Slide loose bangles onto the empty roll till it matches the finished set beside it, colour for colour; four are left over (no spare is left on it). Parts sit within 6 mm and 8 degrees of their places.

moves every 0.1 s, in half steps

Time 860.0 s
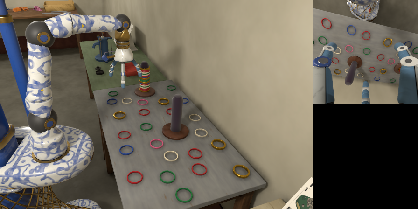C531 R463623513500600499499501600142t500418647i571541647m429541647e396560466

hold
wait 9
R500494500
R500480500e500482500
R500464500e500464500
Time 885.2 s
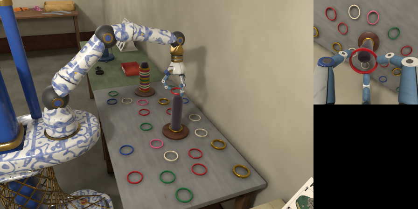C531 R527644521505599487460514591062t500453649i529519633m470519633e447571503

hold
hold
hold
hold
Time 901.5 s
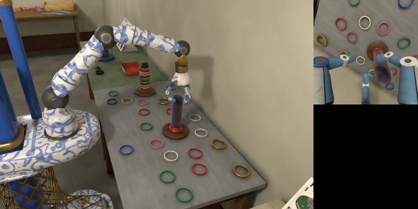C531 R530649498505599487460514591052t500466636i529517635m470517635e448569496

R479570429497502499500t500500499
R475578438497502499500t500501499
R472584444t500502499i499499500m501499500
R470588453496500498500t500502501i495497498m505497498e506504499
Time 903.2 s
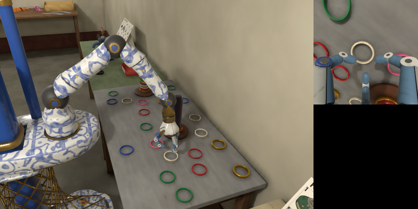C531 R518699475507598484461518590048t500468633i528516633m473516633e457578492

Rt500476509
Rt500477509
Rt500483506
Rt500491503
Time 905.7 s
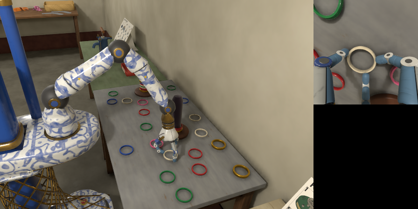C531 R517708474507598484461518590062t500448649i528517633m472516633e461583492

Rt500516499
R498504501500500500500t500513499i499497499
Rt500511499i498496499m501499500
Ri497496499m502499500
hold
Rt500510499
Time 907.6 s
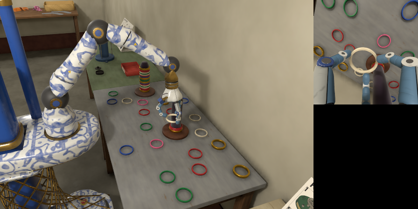C531 R520659489507599486461516591062t500453649i530519634m471518634e442563493

R516416574
R518432587e505512532
R521450595501500502500e513524539
R522476596e523534540
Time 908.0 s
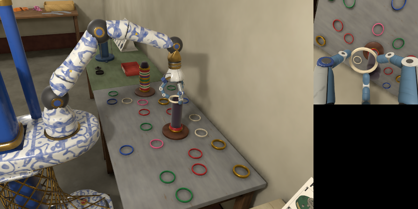C531 R524644506506599486461515591062t500453649i530519634m471518634e442565499

R521496587503500501500e526538536
R515506565
R510508541
R505506520
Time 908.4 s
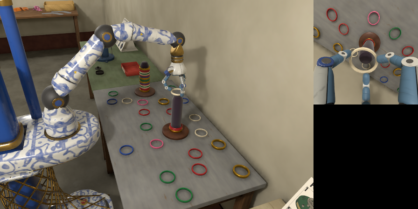C531 R527644520506599487461514591062t500453649i530519634m471518634e446572505

hold
hold
R499498498
hold
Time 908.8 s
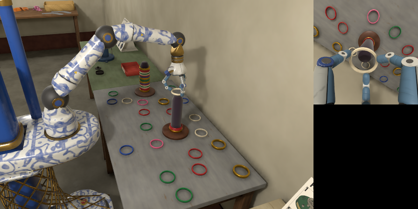C531 R527644521506599487461514591062t500453649i530519634m471518634e447572505

hold
hold
R502516499501500502500
R501534497
R501542497501500502500
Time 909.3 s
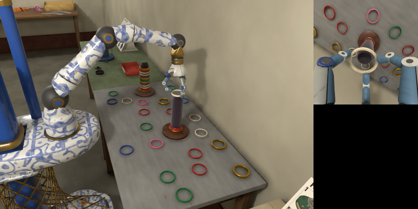C531 R528648521505599488461513591062t500453649i530519634m471518634e447573505

R500542500501500502500
R500544500
R500548500
R500554500
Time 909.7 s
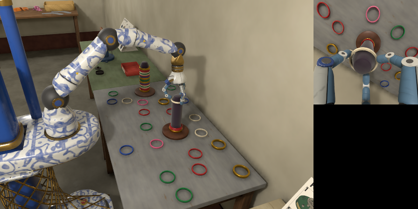C531 R528657521504599488461513591062t500453649i530519634m471518634e449575506

R500558500
R500548500
R500532500
R500514500
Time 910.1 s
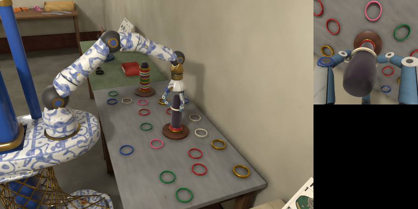C531 R528667521504599488461513591062t500453649i530519634m471518634e451578507

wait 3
R500500500
Rt500504500i497498499m502498499
R500498500t500501500i499500500m501500500
R500494500t500499500i501500501m499501501
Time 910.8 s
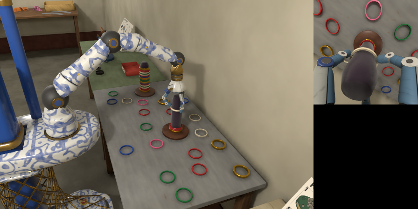C531 R528668521504599488461513591062t500452649i530519634m471519634e451578507

R500492500t500498500i502501502m498501502
R499484498t500497500i503501503m497501503
R499472498t500493500i505502507m495502507
R500450500t500491499i508504511m492504511
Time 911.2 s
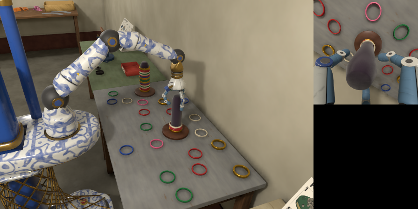C531 R528663521504599488461513591073t500447649i535521640m466521640e450577507

R500428500t500491499i511506509m489506509
R499416498t500494498i509504504m491504504
R499416498t500498499i505502501
R500428500t500501499
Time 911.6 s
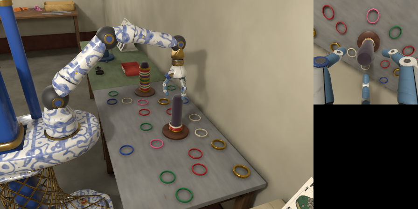C531 R528646521505599488461513591092t500440647i545526647m456526646e448573505

R500448500t500502499
R500468500t500503500
Rt500504500
Rt500504500
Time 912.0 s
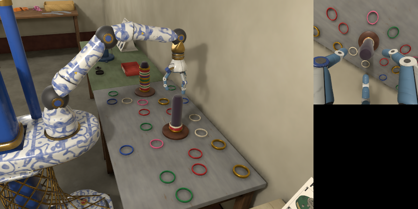C531 R528641521504599488461513591090t500444647i545526647m455526646e447572504

Rt500504500
Rt500503500
R486502504t500505500i495497500m505497500
R461508513t500509500i490494496m510494496e467472510
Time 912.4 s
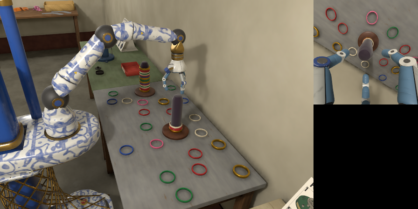C531 R526641522504599488461513591083t500449647i542525647m458524646e447572504

R438520520t500512495i490494494m511494493e449462511
R422538525497498499500t500512492i490494490m510494490
R417558525497500499500t500511489i495497494m505497494
R422570525497500499500t500506493i496498494m504498494
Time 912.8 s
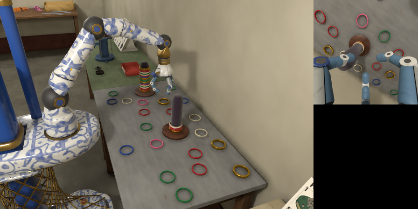C531 R510651527505599487461514591054t500465637i531518637m470517636e435564506

R430580523497500499500t500502497i497498495m503498496
R436586521m502499497
R441592518497500499500t500501499
R447594517t500502497
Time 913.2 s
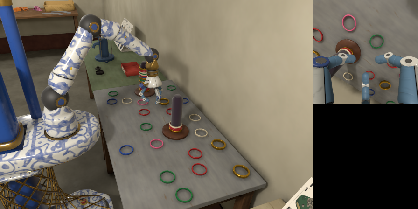C531 R496669531506599485460516590049t500466635i528516633m472516633e431563510

R452596517t500502501i497499499m503498499
R455598515499500498500t500503501i493496497m507496497
R460596512t500501499i501500500m499500500e507532544
R468588509497500499500i503501501m497502501
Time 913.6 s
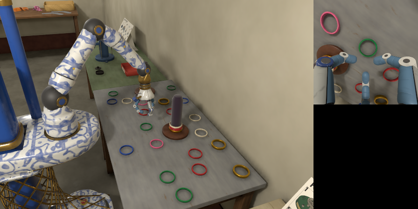C531 R487690534507598484460517590043t500469634i525514632m475514632e432568517

R478570506
R489548504
R494526501
R497510499
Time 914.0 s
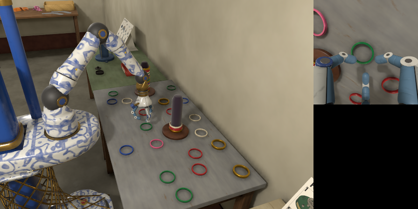C531 R485699534507598483461518590047t500468633i528516633m472516633e434574523

R500502500
hold
hold
Rt500476509
hold
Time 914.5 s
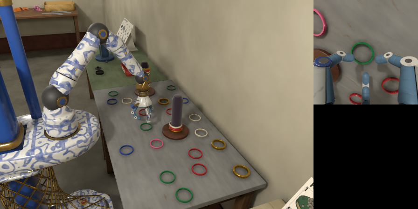C531 R485699534507598483461518590056t500456639i528516633m472516633e435574523

Rt500478507
Rt500489503
Rt500494502
Rt500495502
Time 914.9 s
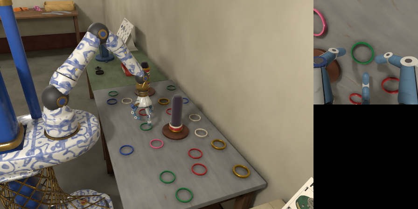C531 R485699534507598483461518590067t500439644i528516633m472516633e435574523

Rt500494502
Rt500492502
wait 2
R499516498
R499530498
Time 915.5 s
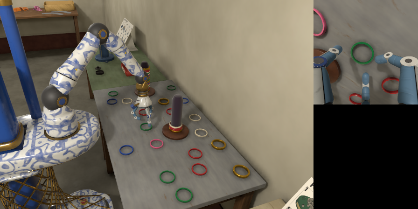C531 R485700534507598483461518590073t500430646i528516633m472516633e435574523

R499536498
R499532498t500499500
R499524498
R500516500
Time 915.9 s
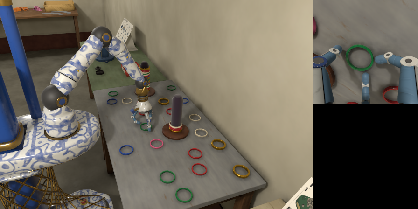C531 R485707534507598483460518590073t500430646i528516633m472516633e438578525

hold
hold
hold
Rt500517502
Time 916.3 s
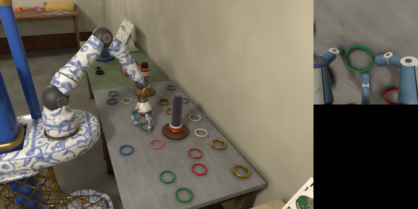C531 R485708534507598483460518590073t500430647i528516633m472516633e438579525

hold
Rt500517501
Rt500516500
Rt500516499
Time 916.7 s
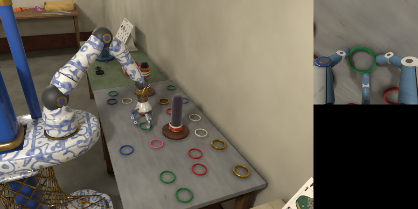C531 R485708534507598483461518590063t500448649i529518633m472517633e438579525

R500502500t500515499
Ri498497499m501498499
Rt500512500i497496499
hold
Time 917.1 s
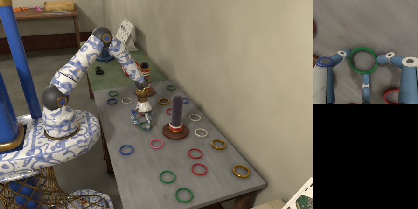C531 R485707534507598483461519590063t500450649i530519633m471517633e438579526

Rt500511499
hold
hold
R500480500
R500454500
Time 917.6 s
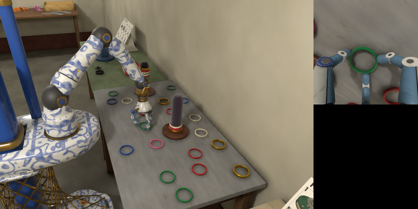C531 R485706534507598483460519590063t500451649i530520634m471517633e437578525

R503424498
R505404497503500501500
R511392496t500508499i495494498
R516388495m502499499e465452460
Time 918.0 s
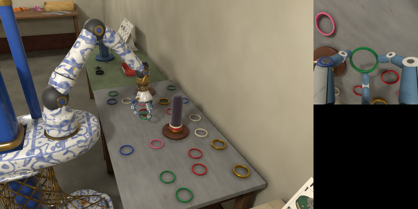C531 R486687533507599485461517590063t500452649i531520634m471517633e431567517

R524388493501500502500e470462464
R530392492m502500499
R541396487501500502500
R551400484
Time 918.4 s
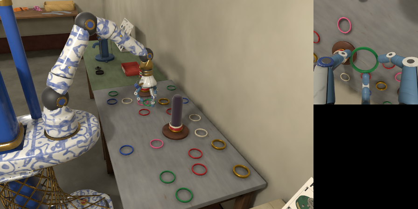C531 R492665532507599486461516590063t500453649i531520634m471517632e426560509

R563410481501500502500
R575420477
R589438473
R597454471502500499500
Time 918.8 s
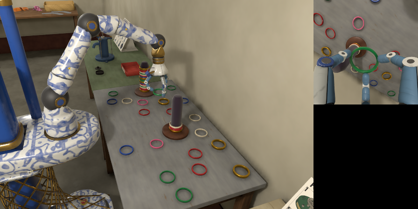C531 R507647527506599486461515591063t500453649i531520634m471517632e432561506

R597474471
R587488474502500499500
R563500481
R541504487
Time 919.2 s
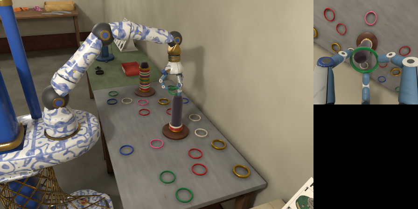C531 R525644522505599487461514591063t500453649i531520634m471517632e445570505

R519502493
R506500499
hold
hold
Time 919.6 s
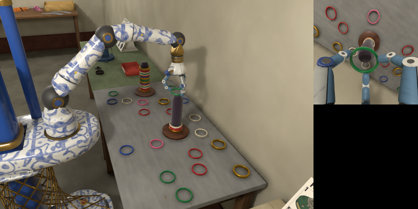C531 R527644521506599487461514591063t500453649i531520634m471517632e447572505

hold
R503516501
R503532501
R503542501
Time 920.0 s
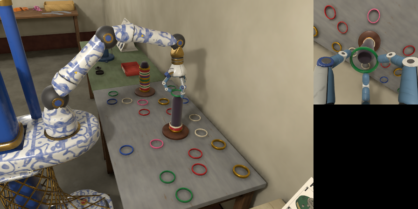C531 R528648521506599487461514591063t500453649i531520634m471517632e447573505

R502542499
R500546500
R500548500
R500554500
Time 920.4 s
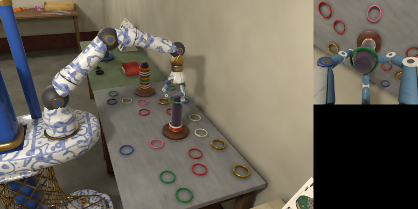C531 R528657521506599487461514591063t500453649i531520634m471517632e449575506

R500560500e510518513
R500550500e507516512
R500532500e507510508
R500514500
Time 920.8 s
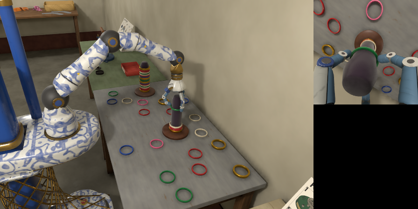C531 R528668521506599487461514591063t500453649i531520634m471517632e451578508

R500504500
hold
hold
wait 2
R500498500501500502500t500504500i497497499m501500500
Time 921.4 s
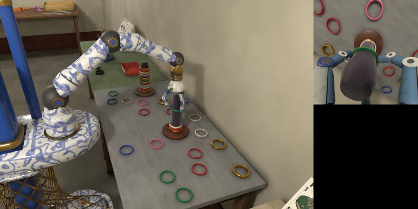C531 R528668521506599487461514591063t500453649i531520634m471517632e451578509

R500496500t500499500i499500500m501500500
R500494500i501500501m499501501
R500490500t500499500i502501502m498501502
R500476500t500498500i503501503m497501503
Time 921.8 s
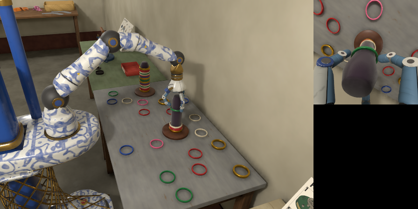C531 R528667522505599488460514591065t500451649i532521635m470518633e451578508

R499460498t500492500i506503509m494503509
R499438498t500490499i509504510m490505512
R500422500t500491498i510504507m488507509
R500414500
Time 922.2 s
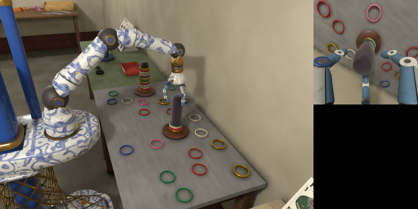C531 R528655521506599488461513591087t500442648i542526646m459524645e449575506

R497420499t500499499
R499438498t500501500
R500458500t500502500
R500478500t500503500
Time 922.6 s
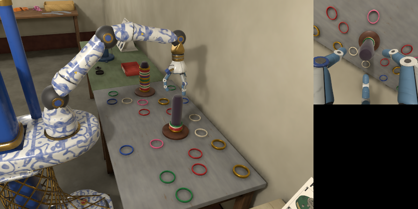C531 R528641521505599488461514591092t500441647i545526646m456526646e447572505

Rt500504499
Rt500504500
Rt500504500
R498500504i498498500m503498500
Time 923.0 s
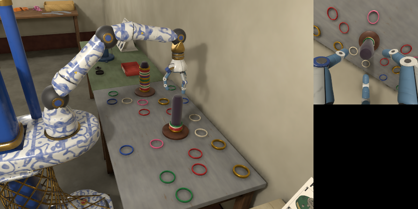C531 R528641521505599487461514591089t500446647i545526646m456526646e447572505

R480502521t500507500i493495500m508495499
R461506544t500512497i489494495m511494494
R442514564t500512495i489494492m510494491
R431522575499500498500t500511491i490494488m508495490e453480534
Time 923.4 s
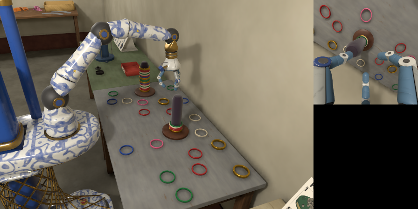C531 R519643531506599487461514591061t500459643i533519640m468519639e442569507

R426530580497500499500t500509490i496497494m504498494
R425534581t500504494i497498494m503498495
R428540579t500501498i498499497
R428544579t500500499
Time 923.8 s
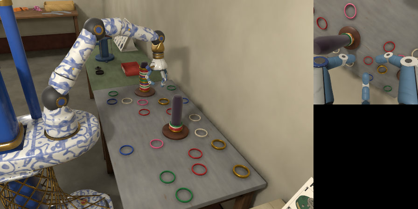C531 R503651548506599486461515591050t500465635i528516633m472516633e433567515

R428546579500500500500t500502499
R429548576t500503499i498499499m502499499
R431550575498500501500t500503501i494497498m506497498
R431552575t500500499i501500500m500500501
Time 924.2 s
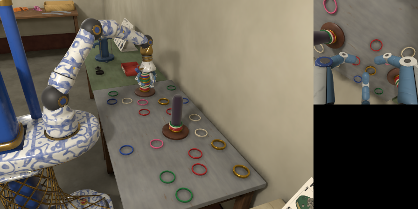C531 R488661565506599485461516591043t500468635i525514631m475514631e428569522

R431554575t500500498i502501501m498501501e474524547
R432554574500500500500
R434556573
R433558572500500500500
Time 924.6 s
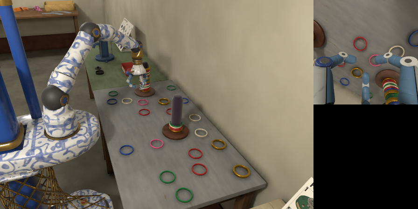C531 R474673580507599484461517590047t500468633i527516633m473516633e423575533

R435560571
R435562571500500500500
R435564571
R438566569499500498500
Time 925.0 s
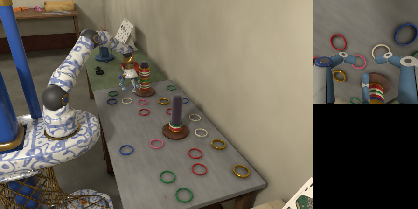C531 R460686595507598484461518590047t500468633i527516633m473516633e419586543

R443564561
R451560552
R467546535
R483532519
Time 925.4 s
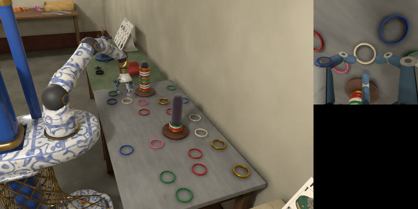C531 R451698605508598483461519590047t500468633i527516633m473516633e415598550

R493514509
R498504501
hold
hold
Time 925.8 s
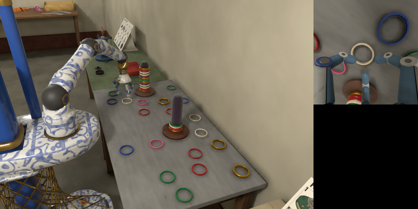C531 R451699605508598484461518590047t500468633i527516633m473516633e415599551

hold
hold
Rt500476509
hold
Rt500479507
